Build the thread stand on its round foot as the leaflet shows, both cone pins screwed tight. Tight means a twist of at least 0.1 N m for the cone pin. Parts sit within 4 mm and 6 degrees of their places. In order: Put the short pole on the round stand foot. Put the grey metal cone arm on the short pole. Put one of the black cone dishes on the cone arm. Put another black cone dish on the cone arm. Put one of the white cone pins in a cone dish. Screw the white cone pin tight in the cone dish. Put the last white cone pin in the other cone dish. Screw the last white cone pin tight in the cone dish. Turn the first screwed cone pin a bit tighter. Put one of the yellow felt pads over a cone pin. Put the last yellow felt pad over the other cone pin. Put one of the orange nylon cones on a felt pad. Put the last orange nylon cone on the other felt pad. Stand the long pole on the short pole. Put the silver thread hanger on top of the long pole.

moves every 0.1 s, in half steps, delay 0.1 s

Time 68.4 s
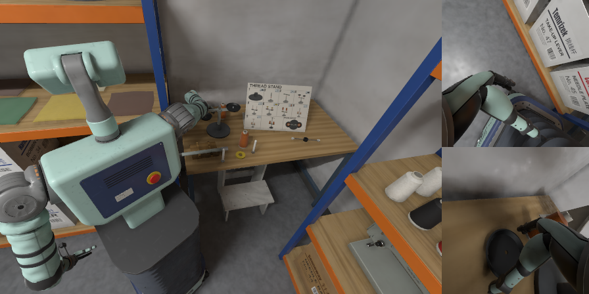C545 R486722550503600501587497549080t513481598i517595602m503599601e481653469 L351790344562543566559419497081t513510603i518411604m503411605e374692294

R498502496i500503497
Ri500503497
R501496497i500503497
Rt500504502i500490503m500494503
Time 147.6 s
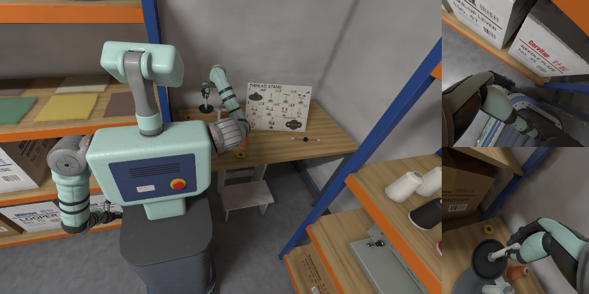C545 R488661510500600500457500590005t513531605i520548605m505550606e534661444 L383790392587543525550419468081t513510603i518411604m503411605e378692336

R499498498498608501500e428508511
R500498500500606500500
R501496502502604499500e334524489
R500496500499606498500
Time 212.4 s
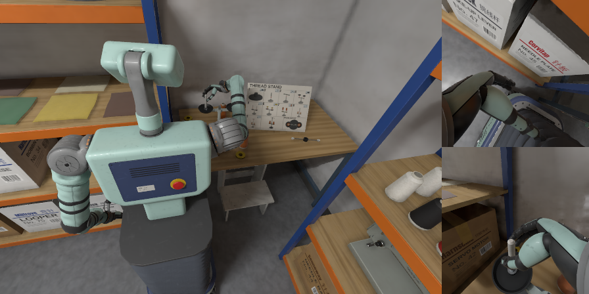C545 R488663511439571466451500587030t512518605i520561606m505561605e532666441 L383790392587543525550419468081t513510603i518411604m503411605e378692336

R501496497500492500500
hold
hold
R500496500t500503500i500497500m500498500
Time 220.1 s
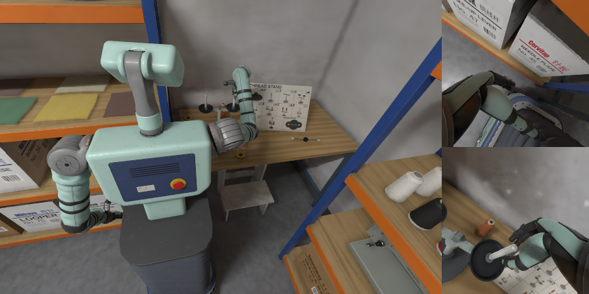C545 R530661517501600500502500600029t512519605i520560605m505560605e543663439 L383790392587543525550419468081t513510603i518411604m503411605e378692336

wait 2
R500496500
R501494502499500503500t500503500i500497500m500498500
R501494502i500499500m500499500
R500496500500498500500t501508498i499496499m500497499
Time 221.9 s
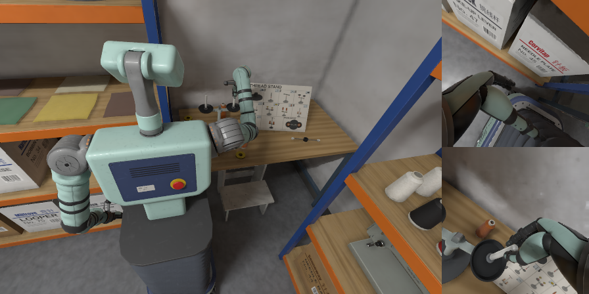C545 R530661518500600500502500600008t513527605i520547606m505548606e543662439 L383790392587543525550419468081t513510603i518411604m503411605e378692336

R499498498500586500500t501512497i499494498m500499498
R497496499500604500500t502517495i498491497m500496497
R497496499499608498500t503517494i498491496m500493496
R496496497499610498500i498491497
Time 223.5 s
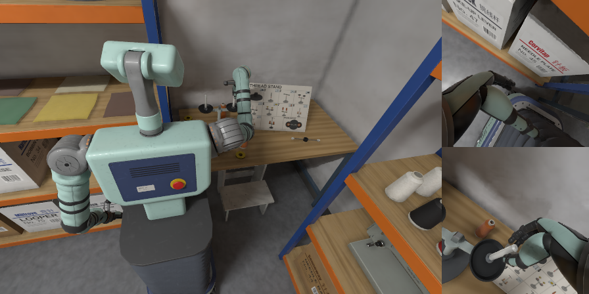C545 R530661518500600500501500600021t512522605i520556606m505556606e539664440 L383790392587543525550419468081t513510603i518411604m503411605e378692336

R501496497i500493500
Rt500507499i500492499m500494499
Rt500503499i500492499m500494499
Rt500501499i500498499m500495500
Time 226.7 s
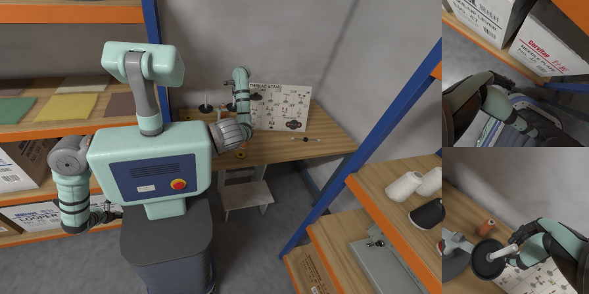C545 R530661518500600500501500600020t510523604i520555605m505556605e538665440 L383790392587543525550419468081t513510603i518411604m503411605e378692336

Rt502505500i500496500m500496500
hold
Ri500496500m500496500
Rt500503500i500496500m500496500
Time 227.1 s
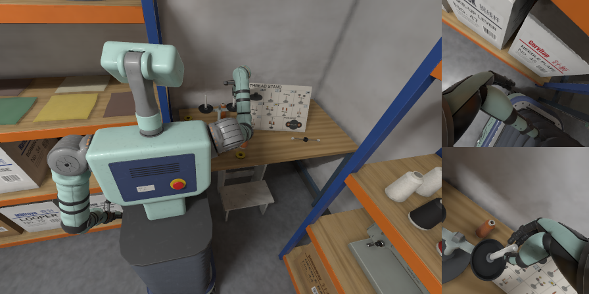C545 R530661518500600500501500600014t513527604i520553605m505553605e538665440 L383790392587543525550419468081t513510603i518411604m503411605e378692336

Rt500503500i500496500m500496500
Rt500503500i500496500m500496500
Rt500502500i500496500m500495500
Rt500499500i500498500m500499500
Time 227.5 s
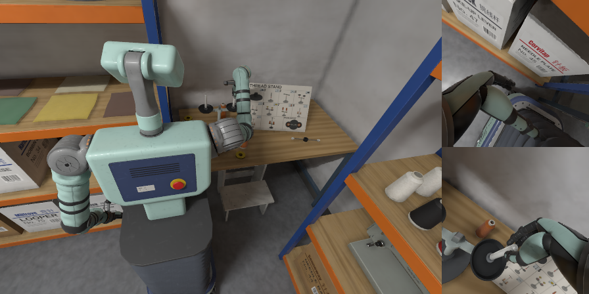C545 R530661518500600500501500600008t513529604i521549605m505549605e538665440 L383790392587543525550419468081t513510603i518411604m503411605e378692336

Rt501506498i499498499m500498499
Rt502514495i498496498m500495497
Rt502520493i498493497m499492496
Rt502516494m499493496
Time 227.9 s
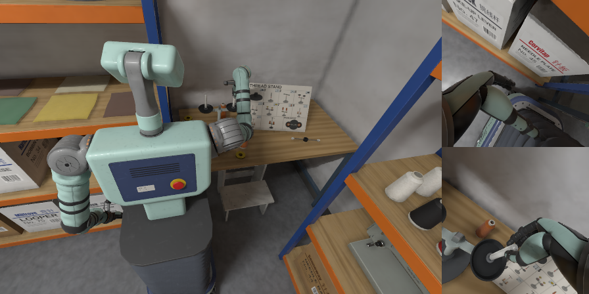C545 R530661518500600500501500600005t513530604i520548605m506548605e538665440 L383790392587543525550419468081t513510603i518411604m503411605e378692336

R501498497500516500500t501511496i499495498m500495497
R501498497500556500500
R499496498500590500500
R497496499500602500500t503513496i499494498m499493497
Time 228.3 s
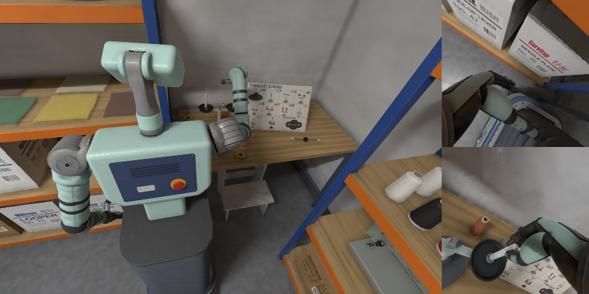C545 R530661517499600500529500596005t511530604i520548605m506549605e535665441 L383790392587543525550419468081t513510603i518411604m503411605e378692336

R497496499499604498500t504514495i499494498m499491496
R499496498499604498500t506516494m499490495
R501496497499604498500
R501496497499604498500t509516494e400440531
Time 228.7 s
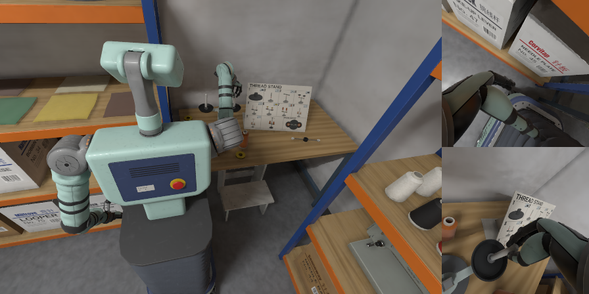C545 R530661518498600500588501548003t507532603i520545604m505549605e516663447 L383790392587543525550419468081t513510603i518411604m503411605e378692336

R498496496498586496500t511515494
R496496495498546496500
Rt513515494m499488494
hold
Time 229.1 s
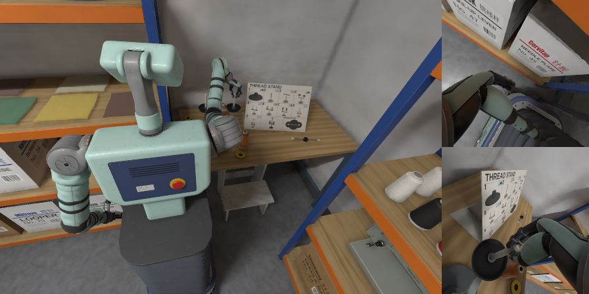C545 R529661518499600500600501500001t506533602i520544604m505550605e501652452 L383790392587543525549419468081t513510603i518411604m503411605e378692336

Rt515514495
R502496499500502500500
hold
R501496497500480500500t508508498i499499499m500494497
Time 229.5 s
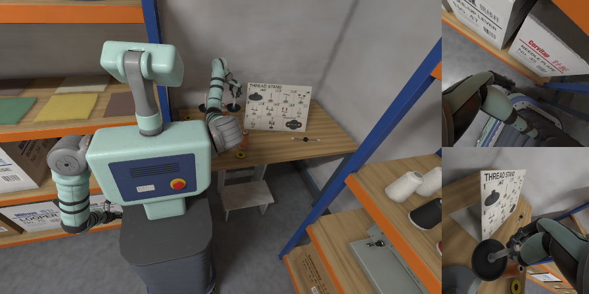C545 R530661518500600500600500500001t506533603i520544604m505550605e501652452 L383790392587543525550419468081t513510603i518411604m503411605e378692336

R503496496500444500500t499500500i500499500m500499500
R504496498501418502500t499499500i500501500m500501500
R504496498501410502500t500499500i500501500m500502500
R501496497500408500500t501499500i500502500m500503500e577540475
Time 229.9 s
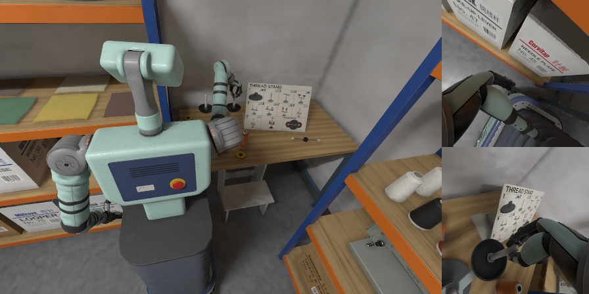C545 R530661518500600500590500544005t505530603i520545604m505551605e507660449 L383790392587543525550419468081t513510603i518411604m503411605e378692336

R501498497501408502500t500498500i500502500m500503500
R502498499501408502500t503491500i501511500m500508500
R502496499501408502500t505488501i500513501m500508500
R501496497501408502500t505491501e566498485
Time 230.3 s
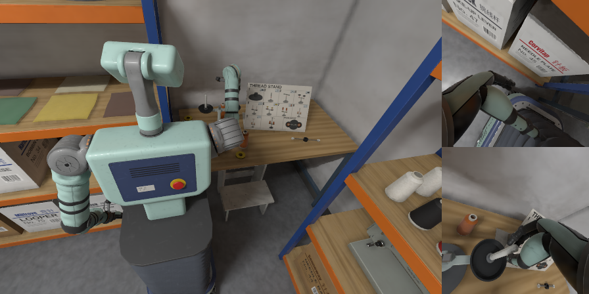C545 R530661518501600500541500591017t507525603i521552604m505557605e523667443 L383790392587543525550419468081t513510603i518411604m503411605e378692336

R503496496501408502500t504495501i499506501
R503496496501408502500
R502496499499408503500
R502496499498430510500
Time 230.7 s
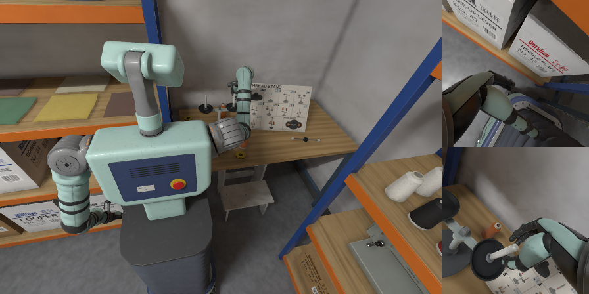C545 R530661517501600500472501596031t512518605i520561605m505561605e535665441 L383790392587543525550419468081t513510603i518411604m503411605e378692336

R503496501492468521500
R504498500486492526500
R504498500485498529500
R504498500485500529500e499482512
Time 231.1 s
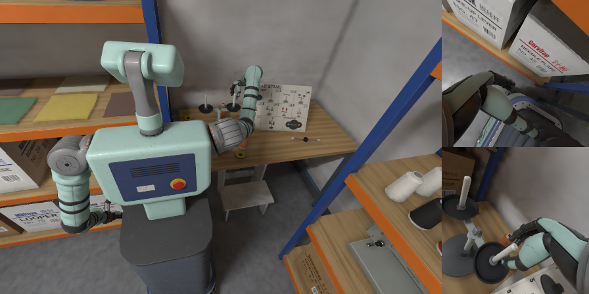C545 R530661518486599492450500587031t512518605i520561605m505561605e539659444 L383790392587543525550419468081t513510603i518411604m503411605e378692336

R504498500483500530500
R504500500482500528500
R504500500484502527500
R504502500484502527500
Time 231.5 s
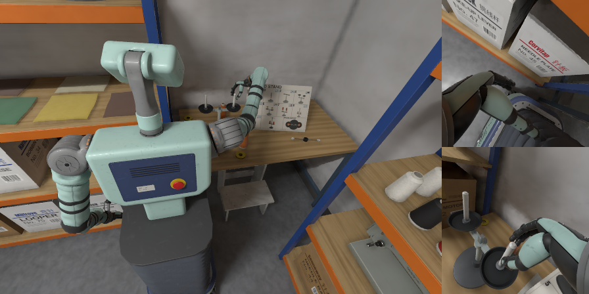C545 R530661518464591479450500587031t512518605i520561605m505561605e539655446 L383790392587543525550419468081t513510603i518411604m503411605e378692336

R502502499485500529500
R502500499485500529500
R504502500484500527500
R502500499488500521500
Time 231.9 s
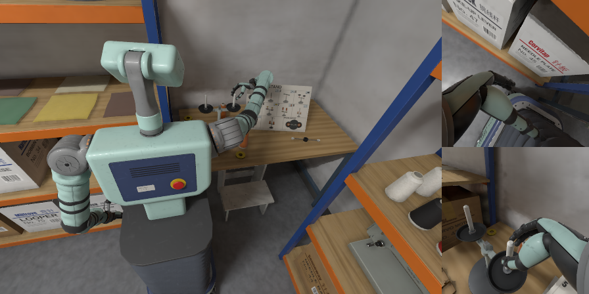C545 R531662518445578469450500587031t512518605i520561605m505561605e541650448 L383790392587543525550419468081t513510603i518411604m503411605e378692336

R501498497
hold
R498496496500500500500
hold
hold
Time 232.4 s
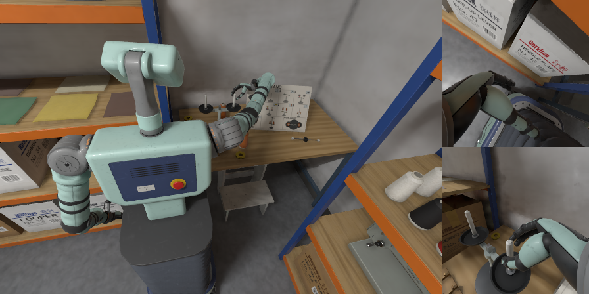C545 R531662518440572466450500587031t512518605i520561605m505561605e542647449 L383790392587543525550419468081t513510603i518411604m503411605e378692336

Rt501502500i500499500m500499500
R500496496t501508499i500496499m500497499
Rt500503500i500497500m500498500
Rt500505500i500495500m500495500
Rt500503500
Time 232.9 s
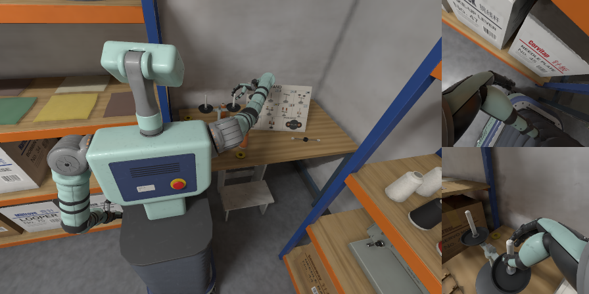C545 R531662518440572466450500587024t513522604i520558605m505559605e542647449 L383790392587543525550419468081t513510603i518411604m503411605e378692336

Rt500504500i500495500m500495500
Rt500504500i500495500m500495500
Rt500504500i500495500m500495500
Rt500504500i500495500m500495500
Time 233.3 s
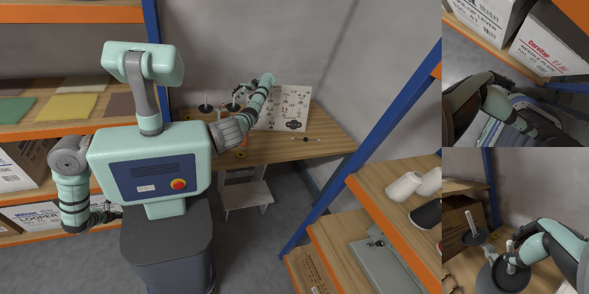C545 R531662518440572466450500587015t513526604i520553605m505554605e542647449 L383790392587543525550419468081t513510603i518411604m503411605e378692336

Rt500504500i500495500m500495500
Rt500499500i500499500m500495500
Rt500508497i499496498m500497498
Rt502519493i498492497m500494496
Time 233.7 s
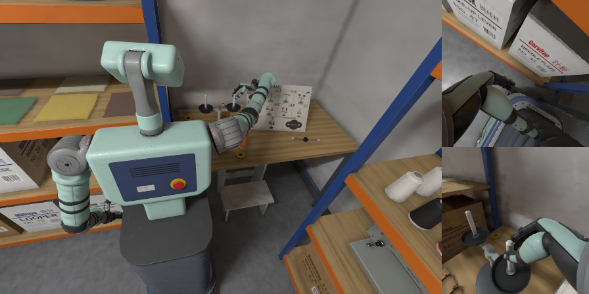C545 R531662518440572466450500587009t513527605i520549606m505549606e542647449 L383790392587543525550419468081t513510603i518411604m503411605e378692336

Rt503528487i498487495m499490494
Ri498487494m499489494
R499496498500504500500i497486494m499487494
R500498496500516500500t504525488
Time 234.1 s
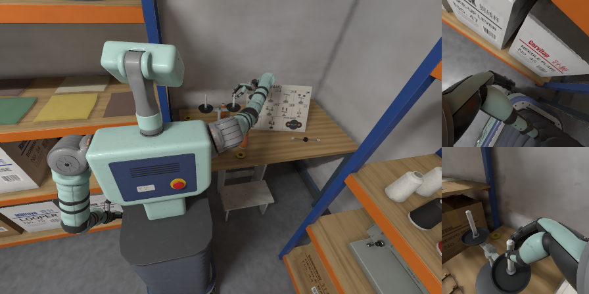C545 R531662518440572466450500587005t512531604i521548605m505549605e542647449 L383790392587543525550419468081t513510603i518411604m503411605e378692336

R501496493500528500500
R501496493500534500500m500487493e491558471
R501498493500536500500
R499498494500536500500
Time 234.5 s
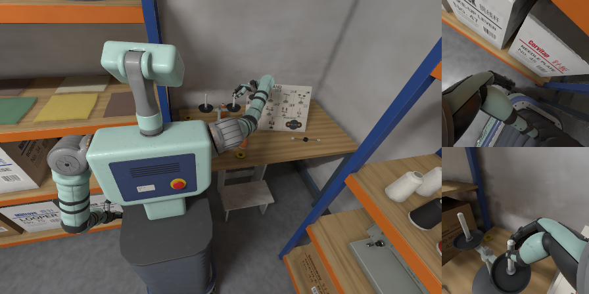C545 R531662518435572478467500595005t512531604i520548605m505549605e541657444 L383790392587543525550419468081t513510603i518411604m503411605e378692336

R499496494501536502500
R499496494501534502500
R499498494500534500500
R499498494498536501500t508523490m499484492e479534479
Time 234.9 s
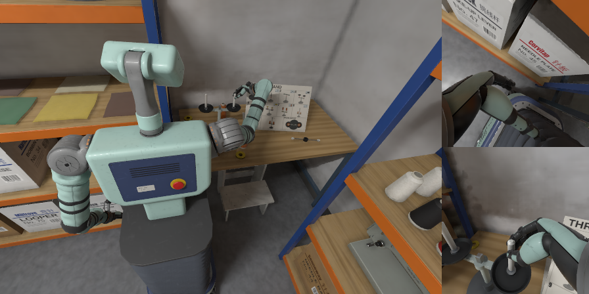C545 R531662517431572496494500600004t510532603i521548605m506550606e539667437 L383790392587543525550419468081t513510603i518411604m503411605e378692336

R497498495501536502500
R497496495501536502500
R497496495500534500500t509522490i496485494m495483490
R497496495500536500500
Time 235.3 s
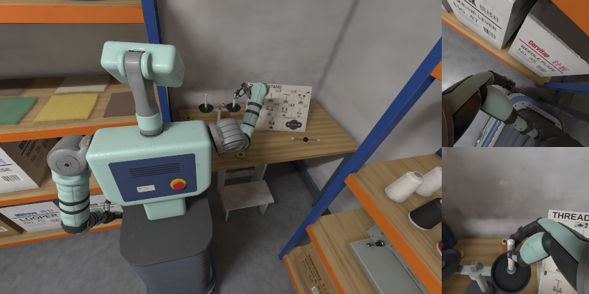C545 R531662517432572515522500598004t509533603i521548605m509551606e535674432 L383790392587543525550419468081t513510603i518411604m503411605e378692336

R497498495501536502500t511522490i496485493m497482489
R497498495501536502500t512522490i496484492m502485492
R497498495500534500500
R496498497500520500500e476510496
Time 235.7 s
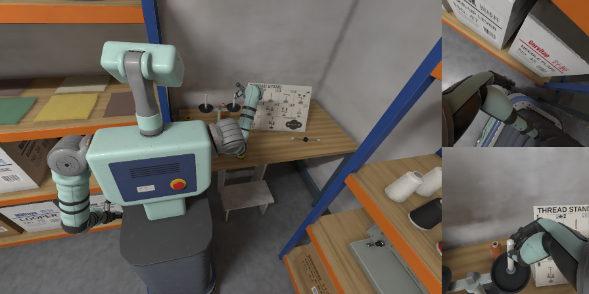C545 R531662517439572533547500588003t508534602i520549606m503550605e530679428 L383790392587543525550419468081t513510603i518411604m503411605e378692336

hold
R500498500t514521490
hold
hold
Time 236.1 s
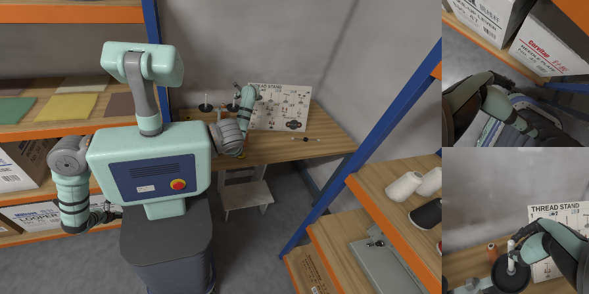C545 R531662517442572538555500584003t507534602i518549606m500549605e527680428 L383790392587543525550419468081t513510603i518411604m503411605e378692336

hold
hold
R500496500500486500500t510514495i499488495m504489495
R501498502500472500500t503503499i500497499m501498499
R504498503501466502500t500499500i500501500m499501500
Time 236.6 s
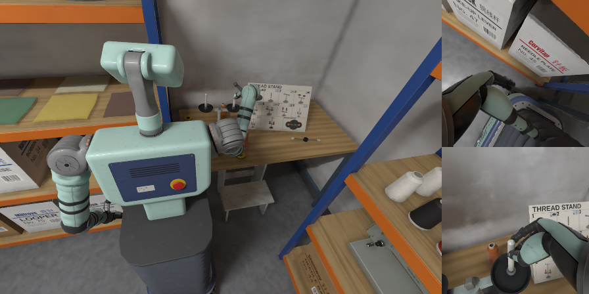C545 R530662517441573535551500586003t508534602i519550606m500549605e528680428 L383790392587543525550419468081t513510603i518411604m503411605e378692336

R503496501501464502500t499498500i499501500m499502500
R501496502500464500500t500498500i499501500m499502500
R501496502500466500500t500497500i499501499m499503500
R501496502501466502500t502491501i500507499m501508500
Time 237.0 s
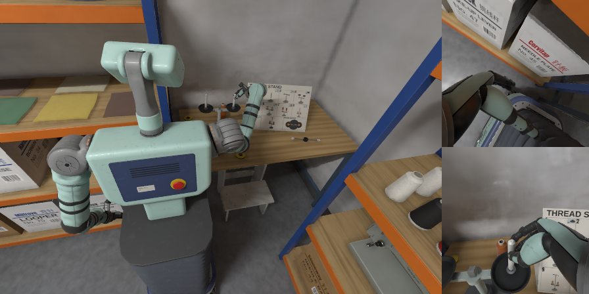C545 R531662517433572517525500597007t507532602i519552606m500551605e535675432 L383790392587543525550419468081t513510603i518411604m503411605e378692336

R501496502501464502500t505485502i501511499m503510501
R501496502502464499500t504489502i501508500m504507501e512466525
R500496500502466499500t503494501i501503500m503503500
R498496501500466500500m503501500
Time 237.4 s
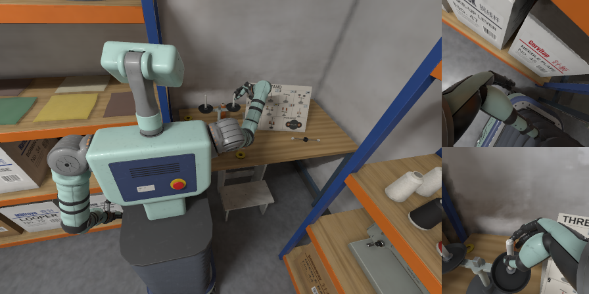C545 R531662518431572499498500600029t511519604i519561605m502560606e539668436 L383790392587543525550419468081t513510603i518411604m503411605e378692336

R499496503499466498500
R501496502499466498500
R498496501500464500500
R498496501500464500500
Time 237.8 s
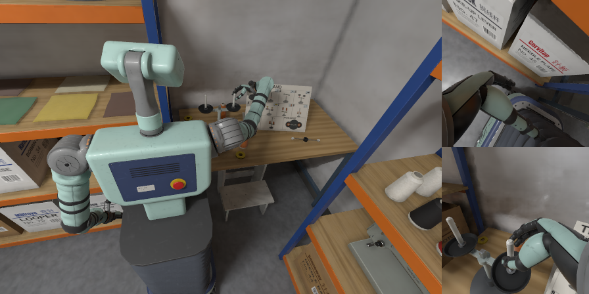C545 R531663518434572480472500596031t512518604i520561605m505561605e542659442 L383790392587543525550419468081t513510603i518411604m503411605e378692336

R498496501500468500500
R497496499502480499500
R499494498
hold
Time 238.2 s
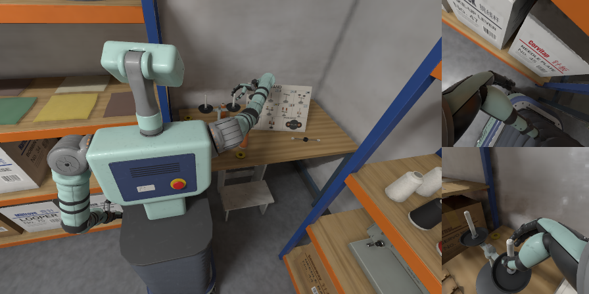C545 R531663518439572466450500587031t512518604i520561605m505561605e542647448 L383790392587543525550419468081t513510603i518411604m503411605e378692336

hold
R496496497t501503500i500497500m501497500
Rt501505499m500497499
Rt502515497i499493499m500493498
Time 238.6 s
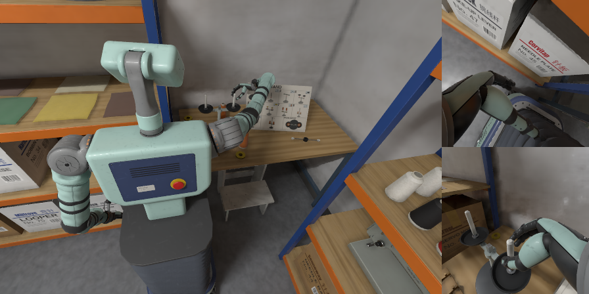C545 R531662518440572466450500587029t512518604i520561605m505560606e542647448 L383790392587543525550419468081t513510603i518411604m503411605e378692336

Rt500504500i500496500m500496500
Rt500501501i500496500m500496501
Rt499499501i501496500m500497501
R499498498t500502501i500495500m500495500
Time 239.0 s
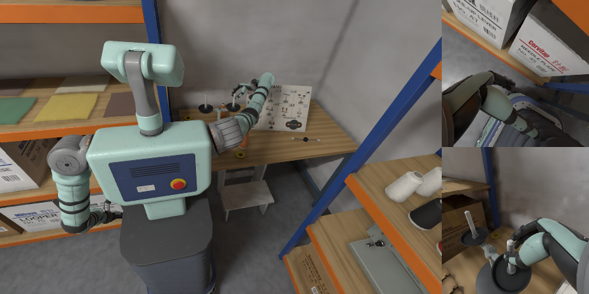C545 R530662518440572466450500587016t513526604i520555605m505555605e542647448 L383790392587543525550419468081t513510603i518411604m503411605e378692336

Rt500503500i500495500m500495500
Rt500504500i500495500m500495500
Rt500505500i500495500m500495500
Rt499500500m500500499
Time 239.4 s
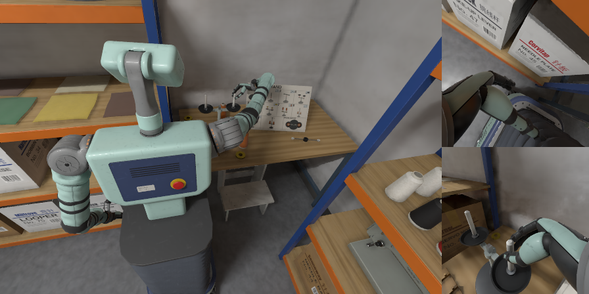C545 R530663518440572466450500587010t513527605i520549605m505550606e542647448 L383790392587543525550419468081t513510603i518411604m503411605e378692336

Rt501512496i499495498m500494497
Rt503524489i498490495m499489494
R498496496500502500500t504532484i497486493m499485492
R500496496500516500500t504529485
